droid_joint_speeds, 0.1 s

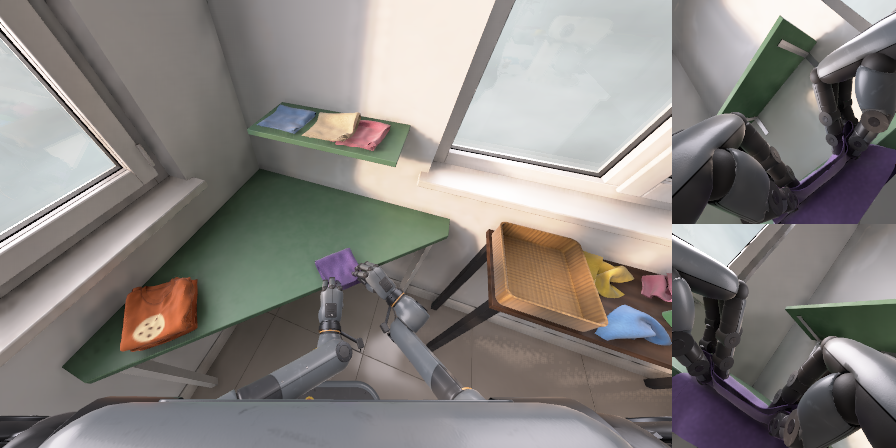R joints -6 13 -28 65 -22 43 29, 492 -72 805, 58 58 -58, 45 37 82, 0, tips 16 37 123, 24 49 124, 6 49 125, -13 48 121. L joints -2 13 -61 84 83 63 -70, 452 3 806, 82 2 -57, -57 2 -82, 0, tips 14 -38 124, 24 -49 125, 6 -51 126, -13 -47 121. Torso joints 772. Base. Head 0 50. Camera 127 0 1521, 64 0 -77, 0 -100 0

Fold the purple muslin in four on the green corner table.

[0.00, 0.00, 0.00, 0.00, 0.00, 0.00, 0.00, 1.00, 0.000, 0.000, 0.000, 0.000, 0.000, 0.000, 0.000, 0.000, 0.000, 0.000, 0.000, 0.000, 0.00, 0.00, 0.00, 0.00, 0.00, 0.00, 0.00, 1.00, 0.000, 0.000, 0.000, 0.000, 0.000, 0.000, 0.000, 0.000, 0.000, 0.000, 0.000, 0.000, 0.000, 0.000, 0.000, 0.00, 0.00, 0.00]
